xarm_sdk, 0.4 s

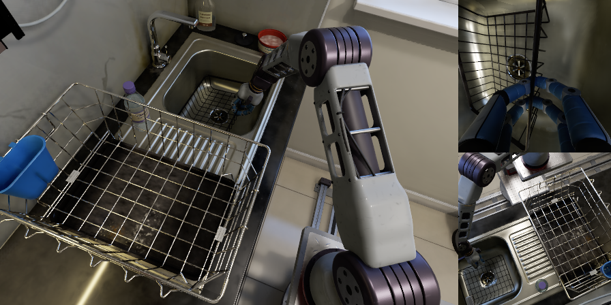R 694 -555 772, 32 3 -95, -95 -6 -32, 0, tips 20 -1 145, 18 7 146, -18 1 143, -18 -5 145. Base. Camera 541 138 1618, 12 -49 -86, -94 -34 6
arm.set_servo_cartesian([694.3, -554.6, 771.8, -161.2, 0.5, -86.5])
arm.set_gripper_position(0)
arm.move_thumb(20.4, -0.9, 145.2)
arm.move_index(18.4, 7.4, 145.9)
arm.move_middle(-18.4, 1.4, 143.2)
arm.move_ring(-18.4, -4.7, 145.2)
base.move(0.0, 0.0, 0.0)

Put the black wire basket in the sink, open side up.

arm.set_servo_cartesian([685.1, -555.2, 741.0, -165.0, 0.2, -86.4])
arm.move_thumb(18.3, 20.0, 131.3)
arm.move_index(18.4, -26.2, 123.5)
arm.move_middle(-18.4, -26.3, 123.7)
arm.move_ring(-18.4, 26.1, 123.7)
base.move(0.0, 0.2, 0.0)
